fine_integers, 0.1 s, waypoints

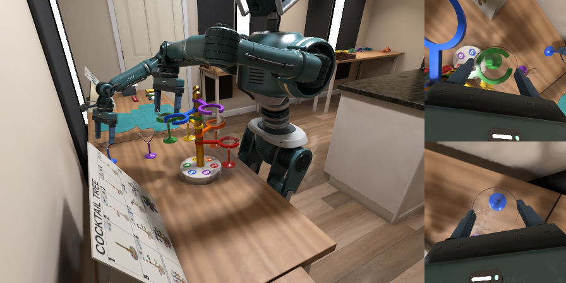R 666 -273 121, 23 13 -96, 50 -87 0, 86. L 435 -59 271, 22 13 -97, 50 -86 0, 85. Base. Camera 644 764 566, -38 -80 -46, -90 44 -2
66637,-27320,12104,-29416,-7839,-3937,8620,43539,-5874,27124,-29413,-7959,-3840,8491,0,0,0

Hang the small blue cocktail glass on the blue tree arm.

66655,-27388,12162,-29406,-7874,-3947,8132,43538,-5874,26524,-29418,-7952,-3847,8009,44,59,0
